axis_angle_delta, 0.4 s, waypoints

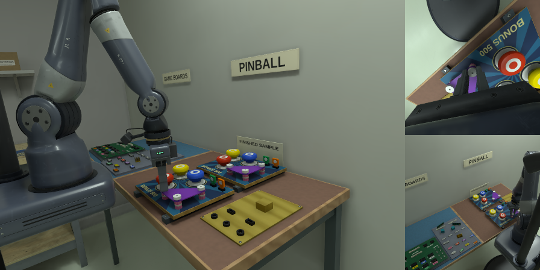R 276 -146 52, 0 1 -100, 40 92 1, 19. Base. Camera 12 -725 312, 56 80 -21, 80 -59 -9

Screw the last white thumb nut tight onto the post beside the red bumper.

position: 0.0 0.1 -0.1; rotation: -0.06 -0.02 1.00 11.7; gripper: 3.4
base: 0.0 0.1 0.0
